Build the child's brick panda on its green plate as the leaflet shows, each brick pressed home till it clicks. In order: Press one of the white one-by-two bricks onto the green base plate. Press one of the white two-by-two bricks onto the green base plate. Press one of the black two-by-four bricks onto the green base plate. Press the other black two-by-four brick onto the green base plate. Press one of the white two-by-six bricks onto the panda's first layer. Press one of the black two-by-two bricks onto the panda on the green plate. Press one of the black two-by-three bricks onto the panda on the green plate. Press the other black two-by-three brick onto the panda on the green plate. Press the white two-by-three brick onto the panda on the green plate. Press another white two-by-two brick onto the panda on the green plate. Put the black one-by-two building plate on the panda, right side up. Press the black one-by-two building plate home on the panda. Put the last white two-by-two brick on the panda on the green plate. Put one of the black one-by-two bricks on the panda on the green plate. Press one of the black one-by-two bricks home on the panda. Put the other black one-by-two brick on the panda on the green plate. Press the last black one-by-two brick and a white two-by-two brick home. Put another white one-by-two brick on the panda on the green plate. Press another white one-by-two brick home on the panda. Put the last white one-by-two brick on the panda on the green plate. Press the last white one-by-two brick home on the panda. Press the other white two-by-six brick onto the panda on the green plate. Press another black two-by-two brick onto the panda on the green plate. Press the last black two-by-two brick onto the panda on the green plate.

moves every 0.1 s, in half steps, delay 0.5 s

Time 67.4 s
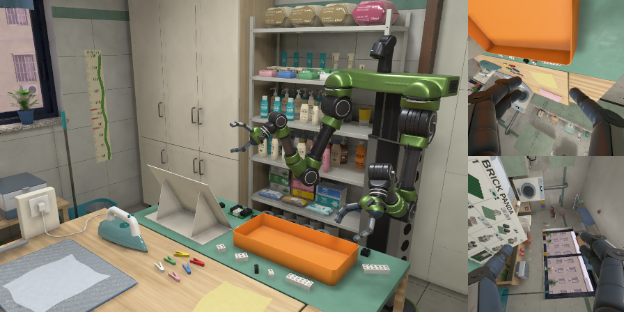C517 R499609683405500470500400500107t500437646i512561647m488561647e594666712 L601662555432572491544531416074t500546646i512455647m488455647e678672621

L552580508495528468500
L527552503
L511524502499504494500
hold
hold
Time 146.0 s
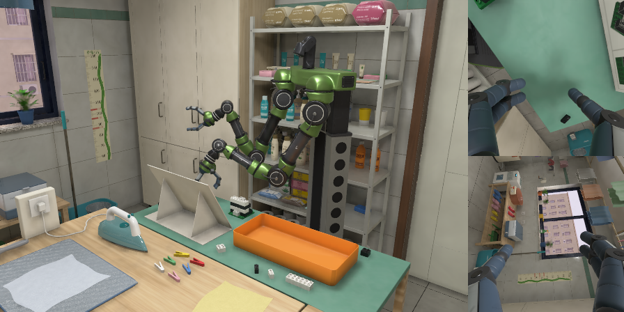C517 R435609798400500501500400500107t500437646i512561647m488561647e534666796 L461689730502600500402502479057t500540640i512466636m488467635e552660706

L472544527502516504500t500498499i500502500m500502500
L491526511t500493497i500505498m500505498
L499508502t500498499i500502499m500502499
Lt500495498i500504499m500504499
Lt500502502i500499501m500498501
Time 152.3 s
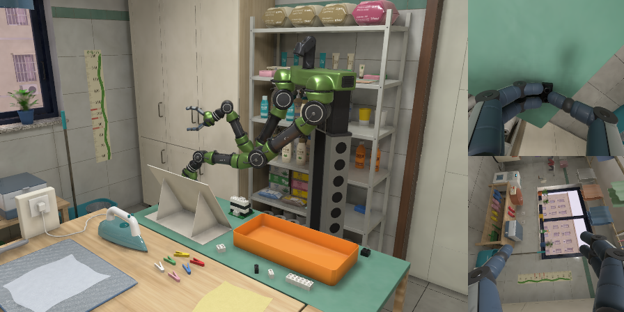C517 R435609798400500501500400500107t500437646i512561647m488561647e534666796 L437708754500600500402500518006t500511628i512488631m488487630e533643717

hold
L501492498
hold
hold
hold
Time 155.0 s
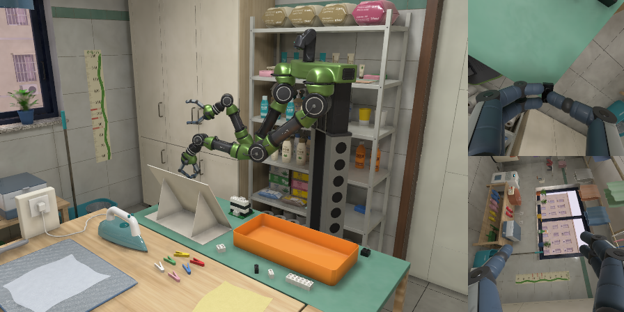C517 R435598798400500501500400500107t500437646i512561647m488561647e533657796 L437683754500600500402500518004t500510628i512489630m488488630e534635716

hold
L515496488500496500500
L530496477502490501500
L547498462502484501500
L560500449500478500500
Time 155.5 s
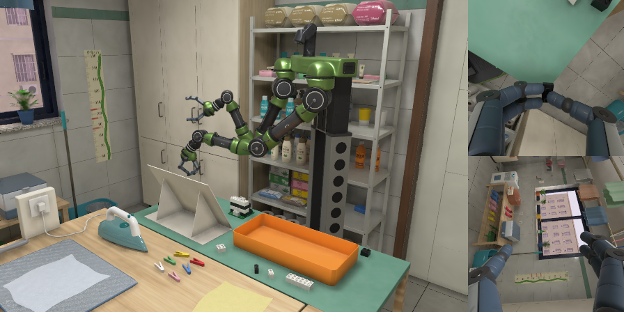C517 R435594798400500501500400500107t500437646i512561647m488561647e534651796 L437680754500600500402500518004t500510628i512489630m488489630e534628716

L570500438500472500500
L576500433499468502500t500497499i500503499m500503499
R503498499 L580500431499468502500i500502500
L583500430499468502500t500498503i500502503m500503502
L583500430500468500500i500502502m500503502
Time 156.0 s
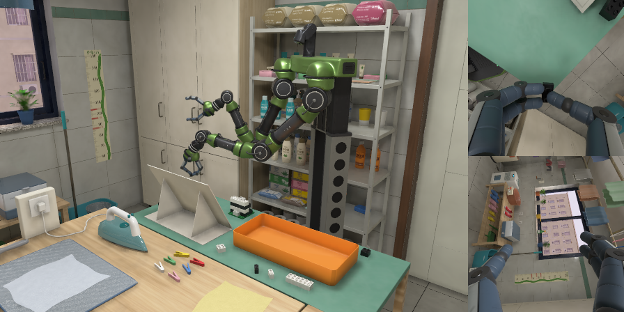C517 R435594798400500501500400500107t500437646i512561647m488561647e534651796 L442679750499600500401499512003t500509628i512489630m488489630e538633714

L581500429500466500500i500503502m500503502
L564498444498474499500t500499500i500501500m500501500
L537498467t500497498i500503499m500503499
Lt500496497i500504498m500503498
L504500498t500497498i500503498
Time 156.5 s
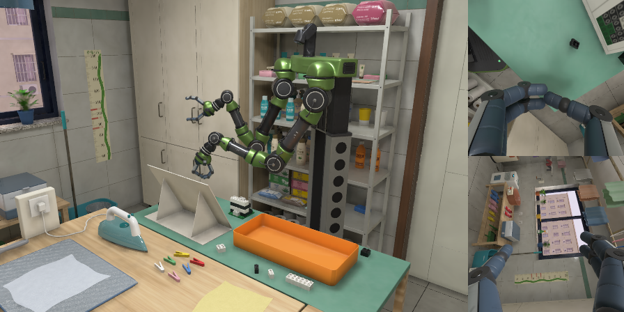C517 R435594798400500501500400500107t500437646i512561647m488561647e534651796 L459680736497600500401497488000t500505628i512493630m488493630e554646707

Lt500499500i500501500m500501500
L503498499500500500500i500501500
hold
Li500501499
Lt500499499
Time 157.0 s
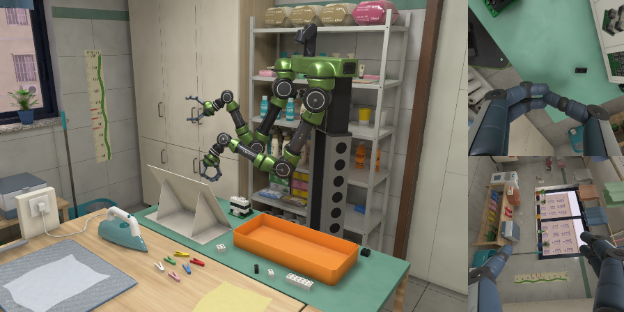C517 R435594798400500501500400500107t500437646i512561647m488561647e534651796 L469679727498600499403498474000t500504629i512496631m488495630e564651702

hold
Lm500501499
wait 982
Lt500500501i500500501m500500501
Lt500512511i500491508m500492507
Lt500537520i500466519m500466519
Lt500556517i500449518m500448518
Lt500559506i500444509m500443509
Li500460499m500460499
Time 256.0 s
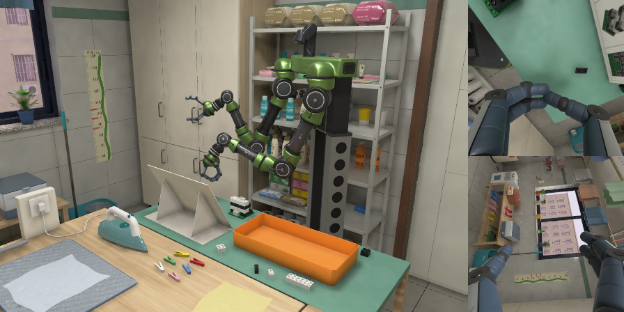C517 R435594798400500501500400500107t500437646i512561647m488561647e534651796 L469679727498600499403498474000t500505629i512495631m488495631e564651702

Li500478496m500478496
Li500490497m500491497
Li500495498m500496498
L493502496500496500500t500494499i500504499m500505499
L475514491500488500500t500488499i500511499m500511499
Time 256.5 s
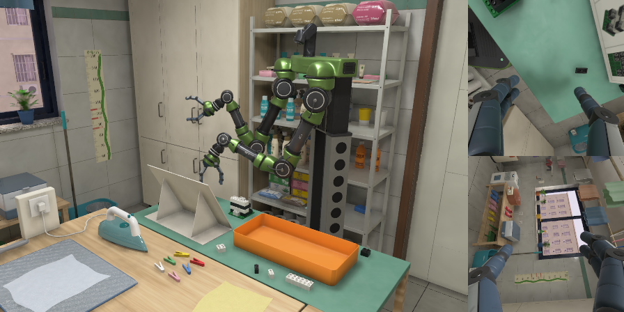C517 R435594798400500501500400500107t500437646i512561647m488561647e534651796 L469679727498600499403498474105t500564649i512442651m488441651e564651702

L452528482502478501500m500511499
L426542474503468499500t500489499i500510499m500511499
L410552469501462498500t500488500i500511500m500512500
L404556467501458498500t500487500i500512500m500513500
L415558472500462500500t500487500i500512500m500513500
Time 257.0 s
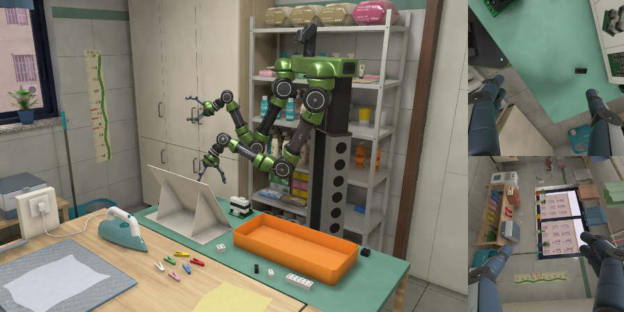C517 R435594798400500501500400500107t500437646i512561647m488561647e534651796 L468680727498600499404498473124t500572646i512430647m488430647e564651702

L441554480500472500500t500488500i500512500m500512500
L467546488t500488500i500512500m500513500
L487526494501494503500t500488500i500512500m500512500
L497510498501498503500t500488500i500512500m500511500
L501500498t500494500i500505500m500504500
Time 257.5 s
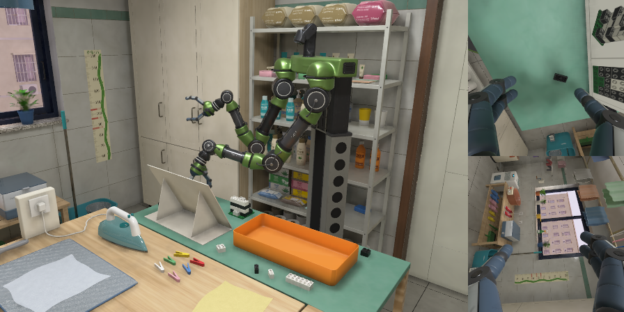C517 R435594798400500501500400500107t500437646i512561647m488561647e534651796 L450691721500600500414500449087t500553645i512448647m488449646e550644704

Lt500499500
Lt500496500i500503500m500503500
Lt500485496i500512498m500512498
Lt500499500i500501500m500501500
Lt500502500i500501500m500499500
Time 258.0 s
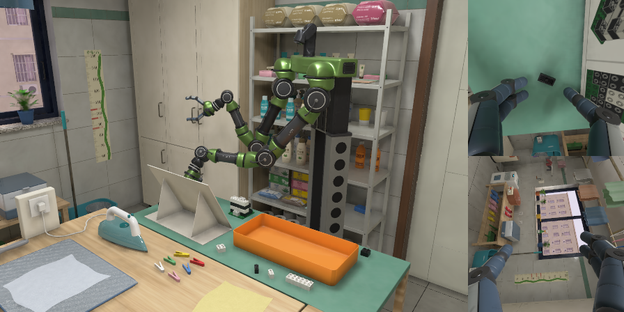C517 R435594798400500501500400500107t500437646i512561647m488561647e534651796 L444698719500600500419500441052t500535645i512465647m488466646e542638705

Lt500507502m500496501
hold
hold
hold
hold
hold
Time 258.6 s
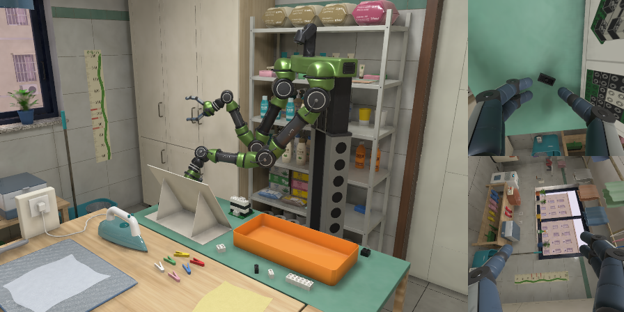C517 R435594798400500501500400500107t500437646i512561647m488561647e534651796 L444698719500600500419500441042t500529645i512470646m488471646e542639705

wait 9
L504516501
L504534501
L504542501
L503534499
L503520499
L503508499500500500500
hold
hold
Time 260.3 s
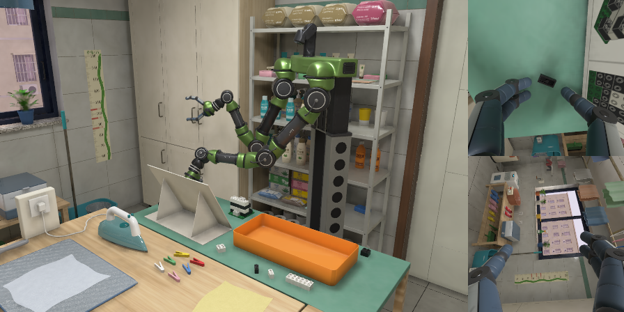C517 R435594798400500501500400500107t500437646i512561647m488561647e534651796 L444701719500600500419500441046t500532646i512469646m488469646e542639705

hold
hold
Lt500495500i500504500m500504500
Lt500488500i500511500m500512500
Lt500497499i500502500m500502500
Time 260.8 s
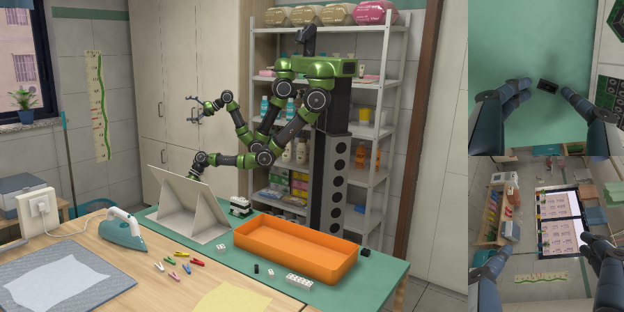C517 R435594798400500501500400500107t500437646i512561647m488561647e534651796 L444706719500600500419500441046t500532646i512469646m488469646e541638705

Lt500493498i500505499m500505499
Lt500492497i500506498m500506498
Lt500491498i500507499
Lt500494499
hold
Li500507499
Lm500501500
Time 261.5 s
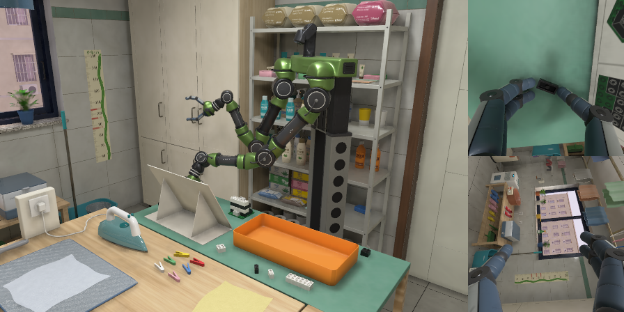C517 R435594798400500501500400500107t500437646i512561647m488561647e534651796 L444706719500600500419500441032t500525644i512476646m488476646e541638705

hold
Lm500501500
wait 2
L502494497508494506500
L503488495518486512500
L506488492527478521500
L507488493534474525500
L507492493537472527500
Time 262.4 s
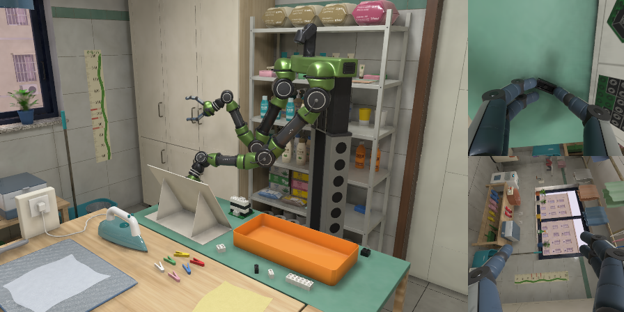C517 R435594798400500501500400500107t500437646i512561647m488561647e534651796 L444706719500600500419500441024t500521644i512477646m488483645e541638705

L506494494539472528500
L506496492539470528500
L506498492540470529500
L506500494539470528500
L506502494539472528500
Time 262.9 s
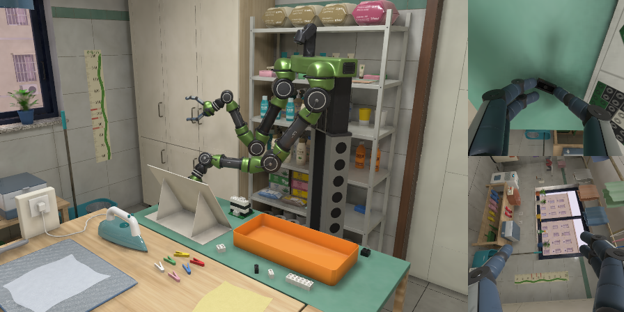C517 R435594798400500501500400500107t500437646i512561647m488561647e534651796 L445704719487598516428501431024t500521644i512477647m488483645e548643701

L506502494539472528500
L506504494539472528500
L505508496534474525500
L505510496527480521500
L504508498516488513500i500508498
